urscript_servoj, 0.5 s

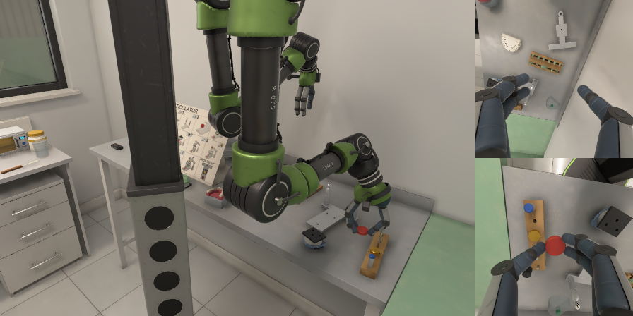R joints -27 -8 102 -36 -80 -109, 425 -111 103, -2 2 -100, -75 66 3, 25, tips 0 -20 145, 12 20 147, -12 22 146. L joints 9 -2 136 -23 -100 -155, 427 318 332, 0 1 -100, 71 71 0, 74, tips 0 46 146, 12 -45 147, -12 -45 147. Torso joints 826. Base. Camera -89 -716 639, 22 88 -41, 97 -24 0
servoj([-0.4762, -0.1321, 1.7757, -0.6284, -1.4004, -1.9102]) # right
rq_move(205) # right
set_thumb([0.000, -0.020, 0.145]) # right
set_index([0.012, 0.020, 0.147]) # right
set_middle([-0.012, 0.022, 0.146]) # right
servoj([0.1556, -0.0263, 2.3762, -0.3998, -1.7366, -2.7025]) # left
rq_move(106) # left
set_thumb([0.000, 0.046, 0.146]) # left
set_index([0.012, -0.045, 0.147]) # left
set_middle([-0.012, -0.045, 0.147]) # left
set_torso([0.826])
set_base([0.000, 0.000, 0.0000])

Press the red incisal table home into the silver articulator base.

servoj([-0.8235, -0.0429, 1.6159, -0.6310, -1.3608, -1.8485]) # right
rq_move(236) # right
set_thumb([0.000, -0.012, 0.142]) # right
set_index([0.012, 0.013, 0.145]) # right
set_middle([-0.012, 0.017, 0.145]) # right
set_thumb([0.000, 0.046, 0.145]) # left
